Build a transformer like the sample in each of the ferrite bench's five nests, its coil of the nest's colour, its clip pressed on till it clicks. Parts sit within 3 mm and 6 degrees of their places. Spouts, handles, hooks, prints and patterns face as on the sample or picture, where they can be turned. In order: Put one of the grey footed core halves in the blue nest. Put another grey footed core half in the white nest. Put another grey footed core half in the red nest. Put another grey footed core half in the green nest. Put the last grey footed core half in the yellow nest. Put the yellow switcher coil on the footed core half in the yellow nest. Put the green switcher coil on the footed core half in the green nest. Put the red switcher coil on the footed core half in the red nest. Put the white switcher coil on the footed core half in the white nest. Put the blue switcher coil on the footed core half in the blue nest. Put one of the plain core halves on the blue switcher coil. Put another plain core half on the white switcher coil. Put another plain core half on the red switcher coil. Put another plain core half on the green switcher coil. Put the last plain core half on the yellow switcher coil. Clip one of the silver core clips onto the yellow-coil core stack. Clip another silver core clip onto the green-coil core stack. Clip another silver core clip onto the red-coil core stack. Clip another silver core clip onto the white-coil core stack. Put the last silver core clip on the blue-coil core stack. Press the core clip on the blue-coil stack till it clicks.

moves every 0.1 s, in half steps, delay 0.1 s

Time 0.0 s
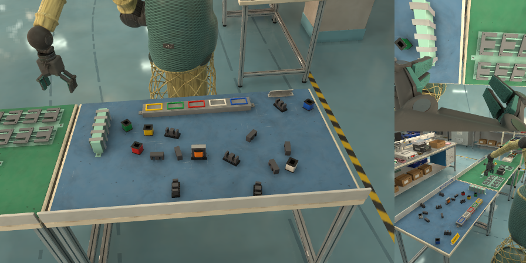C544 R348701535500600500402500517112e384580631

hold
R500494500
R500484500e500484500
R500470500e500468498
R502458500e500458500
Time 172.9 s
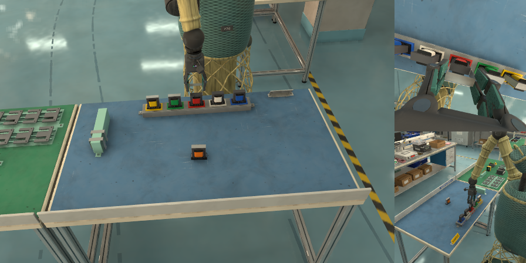C544 R489719557500600500400500493059e472549597

R500536500
R500538500
R500534500
R500528500
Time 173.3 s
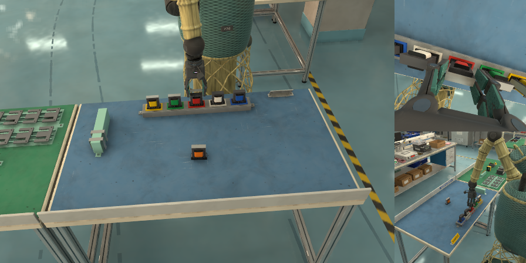C544 R489727557500600500400500493059e476554589

R500522500
R500516502
R500514500
R500514500
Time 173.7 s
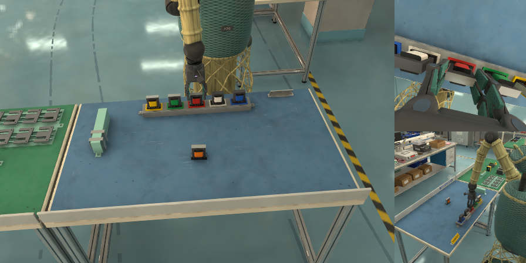C544 R489730557500600500400500493059e478556586

R500516500
hold
R500508500
R500500500
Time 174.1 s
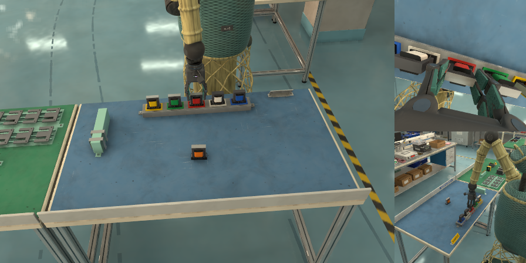C544 R489730557500600500400500493059e478556586

R500494500
R500490502
hold
hold
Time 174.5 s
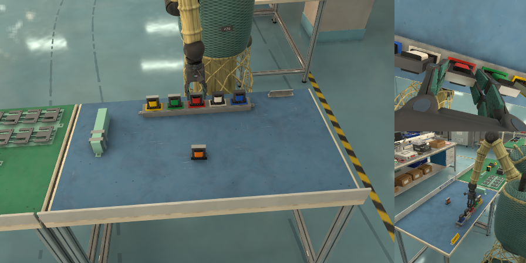C544 R489729557500600500400500493059e478555587

hold
R500500500
R500504500
R502504500
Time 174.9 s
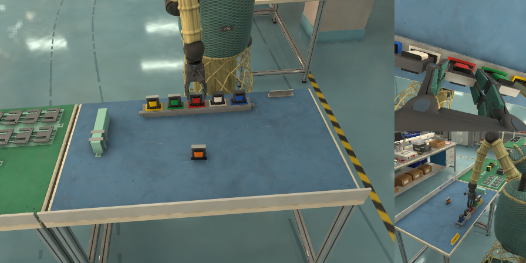C544 R489730557500600500400500493059e478556586

R502502500
hold
hold
R500502500500500500515
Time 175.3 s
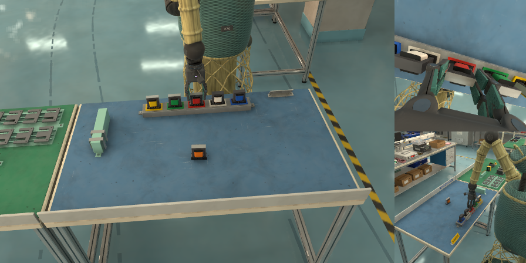C544 R489730557500600500400500493060e478556586

hold
hold
hold
R500488502
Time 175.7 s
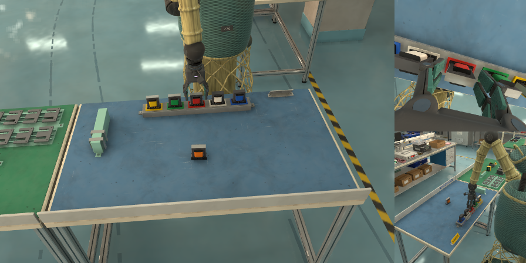C544 R489730557500600500400500493074e478556586

R500472500
R488462496e458476530
R468462486e440480528
R442472470500500498504e432488518
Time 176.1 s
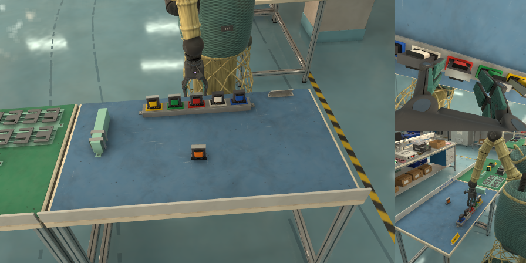C544 R486723556500600500400500493074e470552592

R420486458e424500504
R406494454e418508494
R402498452500500502500e420514492
R402500452
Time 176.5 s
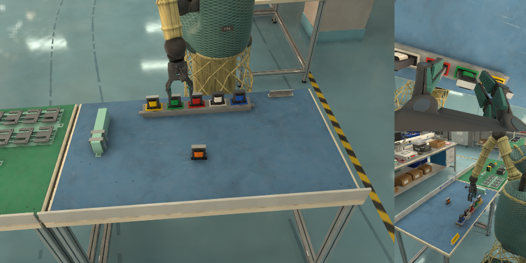C544 R467721546501600500400501493078e451553592

R404500452
R404500452
R402500452
R402500452
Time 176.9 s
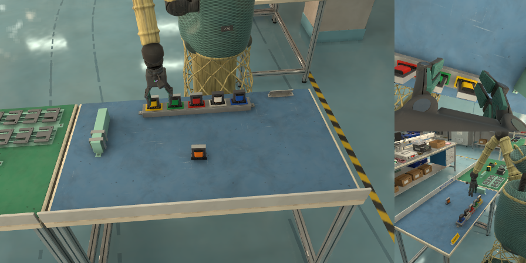C544 R445721535501600500400501493078e434557591

R404500452
R404500452
R404500452e434530500
R404500450e434532500
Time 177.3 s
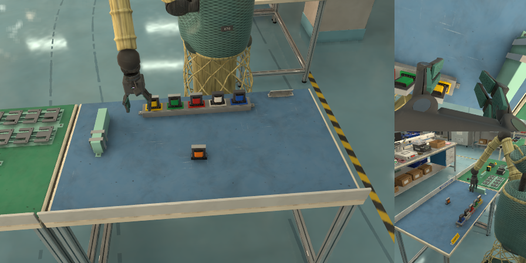C544 R424721525501600500400501493078e418564592

R404500452e440534500
R404500452e446536498
R406500452e448538496
R406506452500502502500e450542492
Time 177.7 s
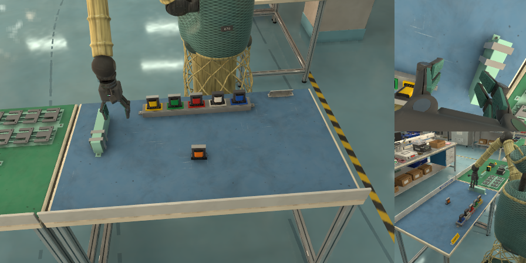C544 R402722514501600500400501493078e404572592

R408514454e452548486
R426524462
R456532476
R482526490
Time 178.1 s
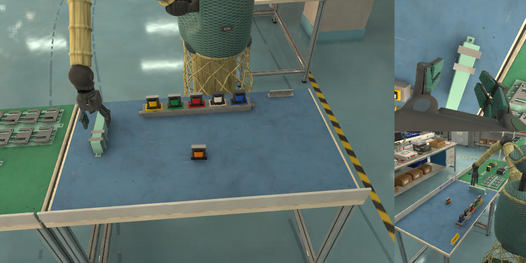C544 R386727506501600500400501494078e395582589

R498510498
hold
hold
R500500500
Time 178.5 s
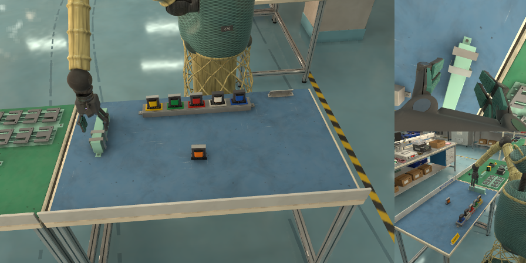C544 R385728505500600500400500494078e395583588

R500508500
R502520500500498500500
R504528502
R502532502
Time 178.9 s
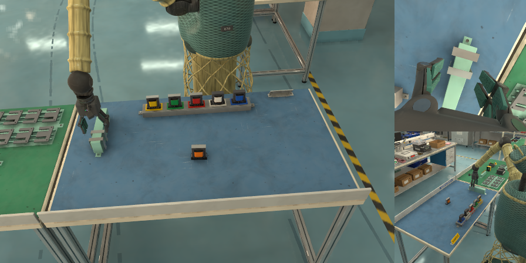C544 R385732505500600500400500493078e395585586

R502528500
R502520500
R502512500
R502506500
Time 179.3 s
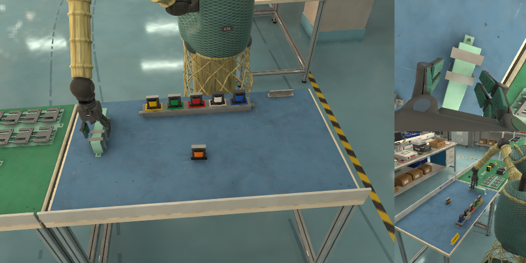C544 R385737505500600500400500493078e394588583

hold
hold
R500498500500500500460
R500498500500500500460
R502500502500500500460
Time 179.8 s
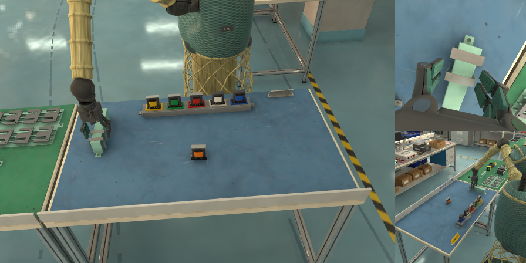C544 R385738505500600500400500493067e394588583

R502500502500500500460
R502496500500500500490
R500482500500500500490
R500462502500500500490
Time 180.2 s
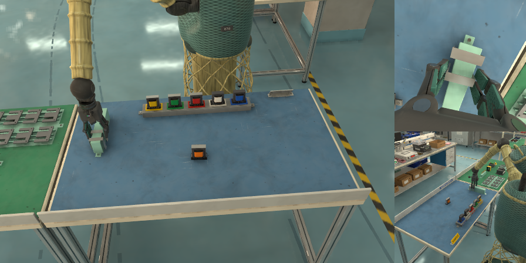C544 R385737505500600500400500493059e394587584

R502434502
R506416504e508456540
R526424512e516454538
R548444520e528454528
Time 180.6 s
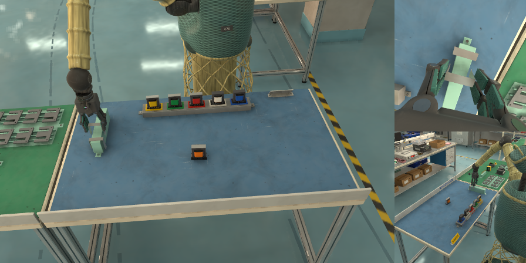C544 R388721507501600500400501493059e396578592

R574464528e542452518
R592478536e548454512
R598486540e554458508
R598490542500500500500e554462506
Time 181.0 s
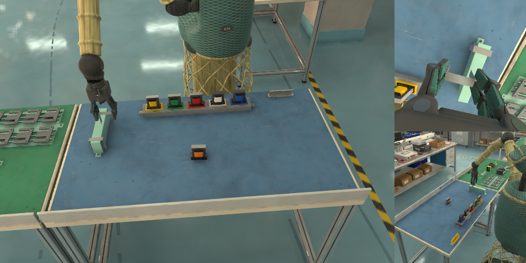C544 R403716513500600500400500493059e407568594

R598494542
R600496540
R600496540
R600494540
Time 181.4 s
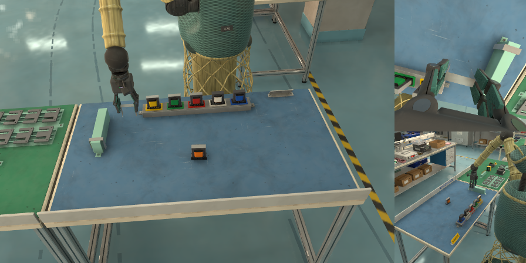C544 R427715523499600500400499493059e422560595

R600494540
R598494540e556476506
R598494540
R598494540
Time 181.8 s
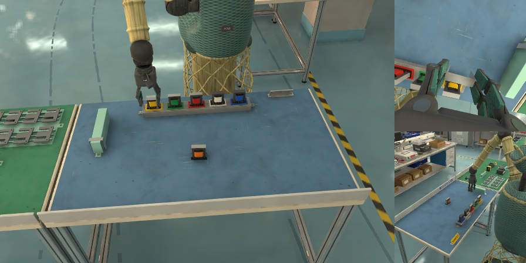C544 R449713532499600500400499493059e437554596

R600494540
R600494540
R600494540
R600494540
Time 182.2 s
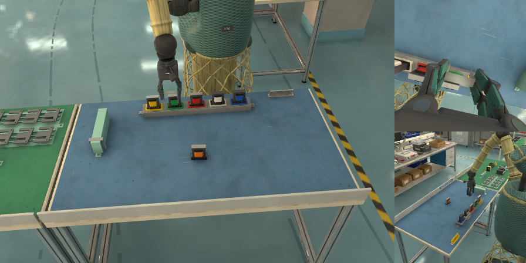C544 R471712541499600500400499494059e454549598

R598494538
R600494540500498498500
R600494540e554492514
R600496540e552494514
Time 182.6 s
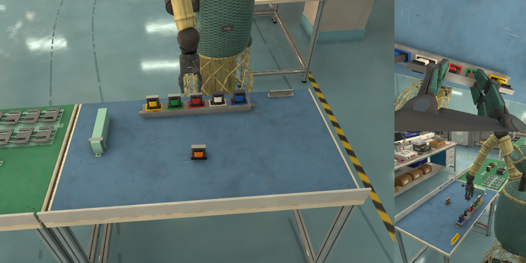C544 R492711550499600499400499493059e470546601

R600498538e558496514
R594502536e560500512
R570510528e546504500
R544518516e530510488
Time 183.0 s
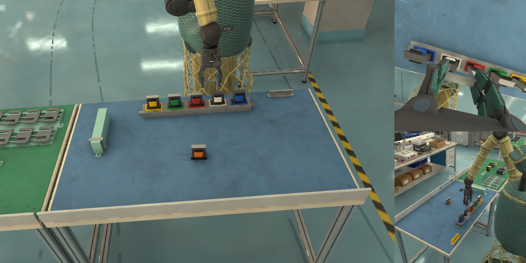C544 R510711557499600499400499493059e484546604

R520514506e512508488
Re500502494
hold
hold
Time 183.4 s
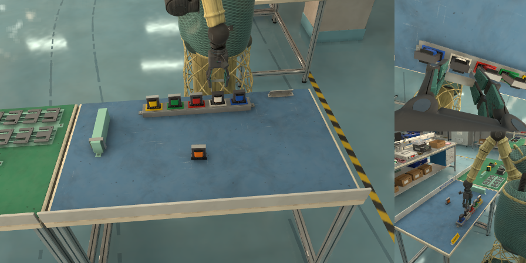C544 R514714559500600500400500493059e486547602

R502504498500500498500
R502510498502500496500
R500516498
R498520500
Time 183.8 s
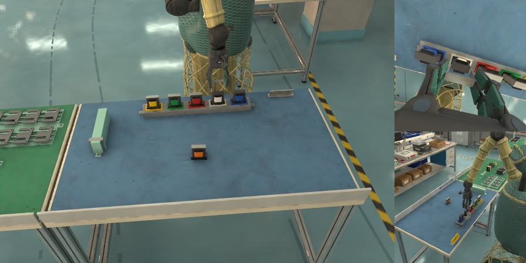C544 R514715559501600501400502493059e484548599

R500526500
R502532500
R502536500
R500538500
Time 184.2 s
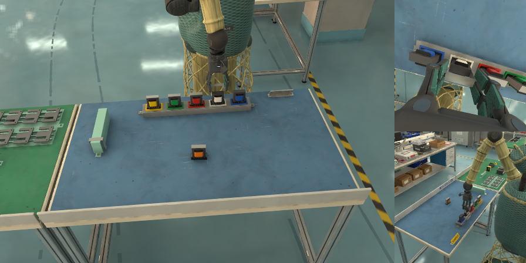C544 R514722559501600501400501493059e489552593

R500534500
R500528502
R500522502
R500518500
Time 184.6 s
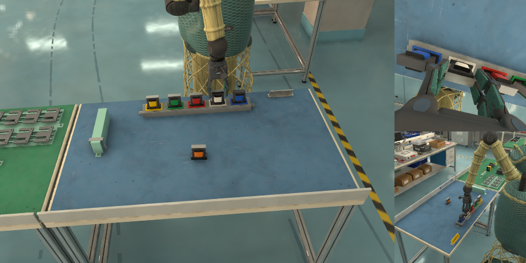C544 R514729559502600501400502493059e492557588

R500512500
R500514500
R500516500
hold
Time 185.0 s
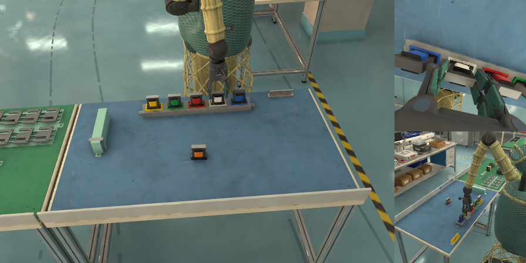C544 R514730559501600500400501493059e493557587

R500508500
R500500502
R500494502
R500490502
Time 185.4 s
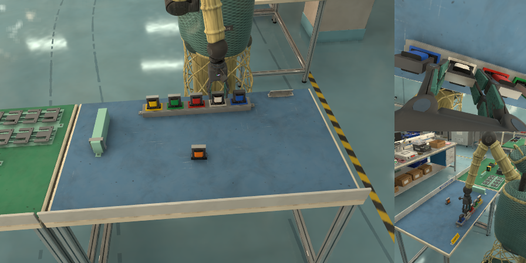C544 R514730559501600500400501493059e493557588

R500490500500500500500
hold
R502496500
hold
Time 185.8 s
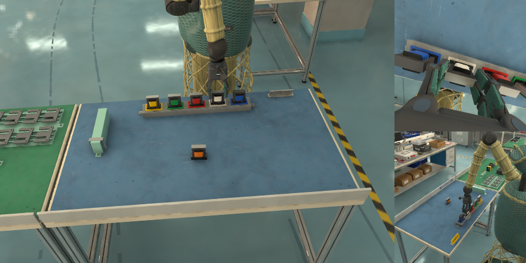C544 R514729559501600500400501493059e493556589

hold
R500500500
R500504500
R500506500
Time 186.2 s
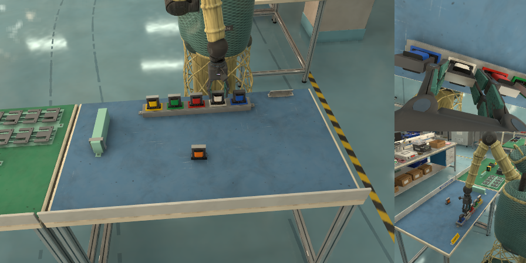C544 R514729559501600500400501493059e493557588

hold
R500500502
hold
hold
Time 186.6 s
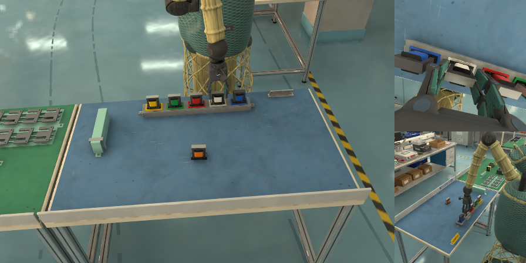C544 R514730559501600500400501493059e493557588

R500500502500500500515
hold
hold
hold
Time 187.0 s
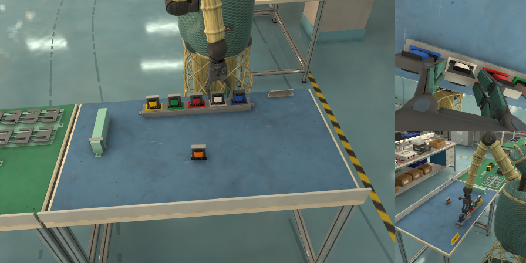C544 R514730559501600500400501493074e493557588

R500490500
R500472500
R488462494
R466462484
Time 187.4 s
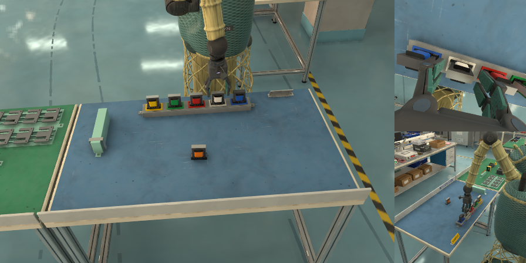C544 R513725558501600500400501493074e490554592

R438472468500500500504
R416486456
R404496452
R402498452
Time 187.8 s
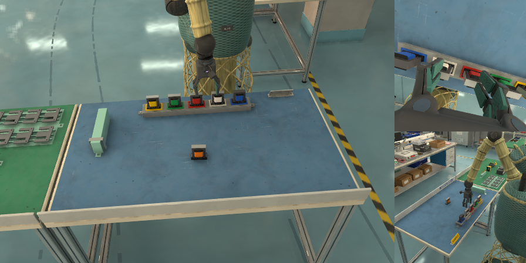C544 R496721550502600500400502493078e473552591

R402500450
R402500450
R400500450
R400500450500502504500e428516492
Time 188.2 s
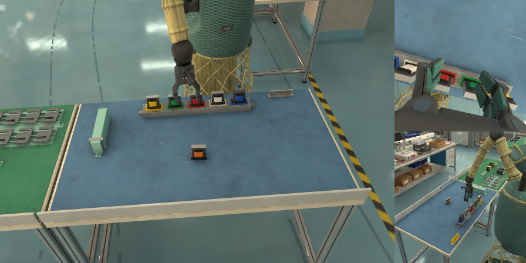C544 R472721537502600500400502493078e455555588

R402500450e430518492
R402500450e432520494
R400500450
R400500450
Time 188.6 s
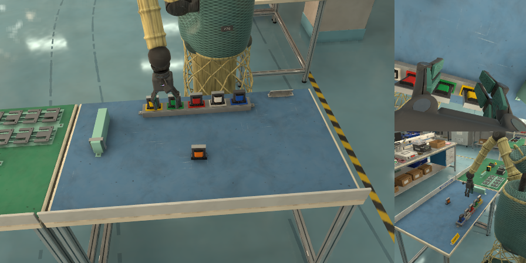C544 R452721528501600501400501494078e437559587

R402500450
R402500450
R404500448
R402498450
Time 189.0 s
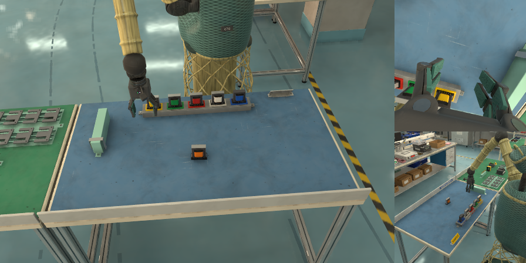C544 R431721517501600501400501494078e422566586

R402498450
R402500450e442534496
R402500450e444538496
R402500450e448540494
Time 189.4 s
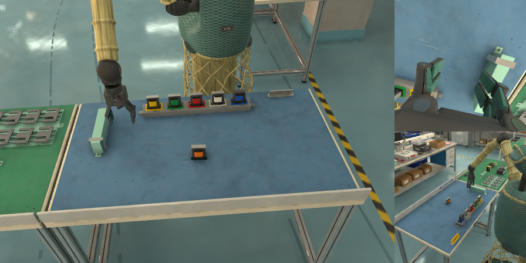C544 R409721506501600501400501494078e408574586

R404506450e452544490
R408514452498500504500e456550484
R426526462e464548482
R454532476e478538480
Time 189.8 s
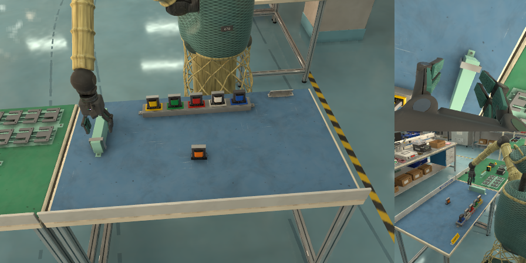C544 R389725496500600500400500494078e398584583

R480526488e492524484
R498510496e500508492
Re502500498
hold
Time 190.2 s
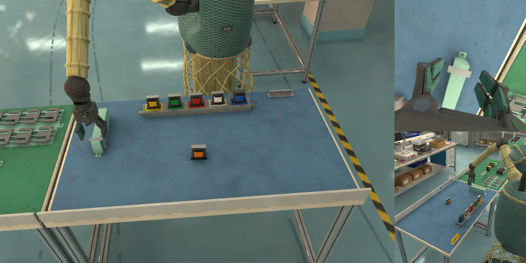C544 R386728494500600500400500494078e396588581

hold
R500500500
R500502500
R502512502
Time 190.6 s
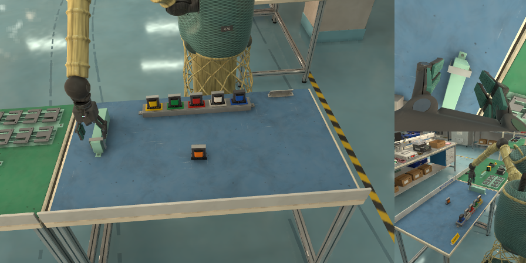C544 R386729494500600500400500494078e396588581

R502524502
R502530500
R500532500
R502524500
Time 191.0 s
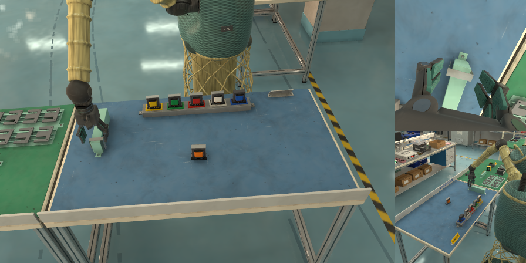C544 R386735494500600500400500494078e396591578

R502516500
R502510502
hold
R500500500
